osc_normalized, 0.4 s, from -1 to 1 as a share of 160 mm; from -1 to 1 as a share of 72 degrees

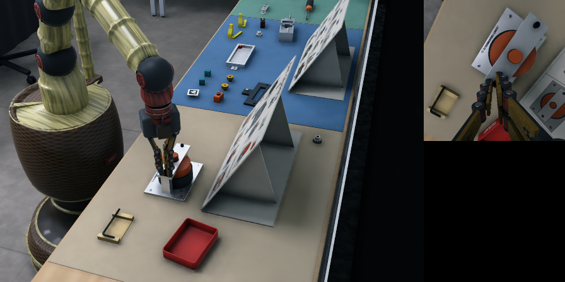R 642 -247 94, -1 1 -100, 67 75 0, 6. Base. Camera 1272 -1043 933, -42 68 -60, 86 51 -2

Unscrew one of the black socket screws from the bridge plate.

[0.006, -0.006, 0.000, 0.005, -0.002, 0.713, 0.93, 0.000, 0.000, 0.000]
